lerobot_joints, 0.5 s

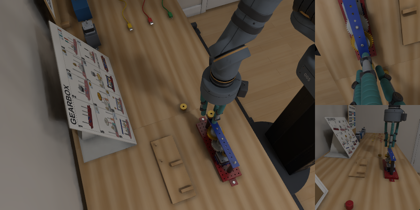R joints 73 -87 34 123 -6 26 -111, 411 -69 118, 0 1 -100, 88 48 0, 35. Torso joints 819. Base. Camera 666 251 868, -12 -48 -87, -95 32 -5
{"j1.pos": 72.5, "j2.pos": -87.2, "j3.pos": 34.2, "j4.pos": 122.9, "j5.pos": -5.9, "j6.pos": 26.3, "j7.pos": -111.1, "grip.pos": 27, "t1.pos": 819.1, "forward.pos": 0.0, "left.pos": 0.0, "turn_left.pos": 0.0}

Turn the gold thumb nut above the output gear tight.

{"j1.pos": 72.7, "j2.pos": -87.2, "j3.pos": 34.9, "j4.pos": 122.8, "j5.pos": -5.3, "j6.pos": 25.6, "j7.pos": -161.8, "grip.pos": 27, "t1.pos": 822.6, "forward.pos": 0.0, "left.pos": -0.1, "turn_left.pos": 0.0}
